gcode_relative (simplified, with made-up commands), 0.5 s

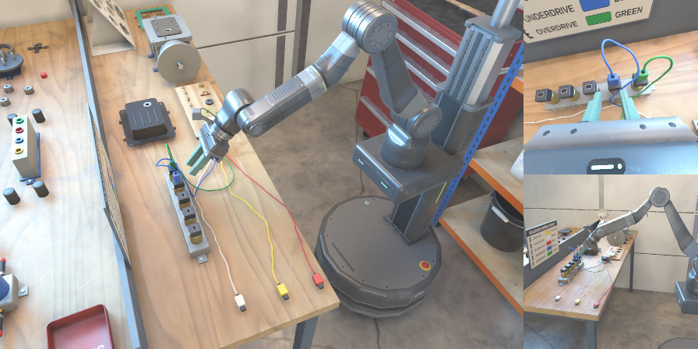R 780 -112 132, 66 -7 -74, -17 -98 -6, 32. Base. Camera 993 684 932, -33 -61 -72, -88 47 1

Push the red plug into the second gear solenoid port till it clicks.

G91 G1 X-42.2 Y65.4 Z7.6 A11.8 B11.1 C-10.5 S31.6
